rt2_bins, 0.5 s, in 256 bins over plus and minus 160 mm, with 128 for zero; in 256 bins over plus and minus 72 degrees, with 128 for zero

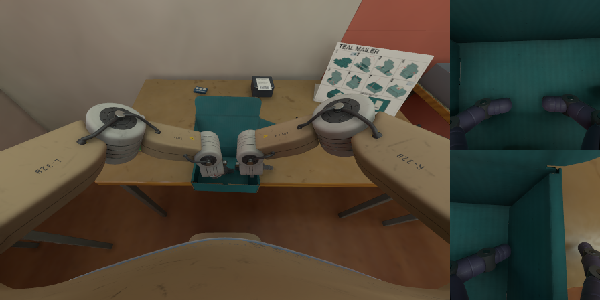R 424 -121 10, 41 -18 -89, -8 -98 17, 87, tips 0 -24 131, 0 79 144. L 413 31 -2, 38 -3 -93, -4 -100 2, 34, tips 0 28 126, 0 -23 125. Base. Head 0 55. Camera 88 0 633, 57 0 -82, 0 -100 0

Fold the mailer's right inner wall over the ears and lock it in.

0 127 118 130 128 128 128 100 128 128 128 128 128 128 128 128 128 128 128 128 170 128 128 128 128 128 128 128 128 128 128 128
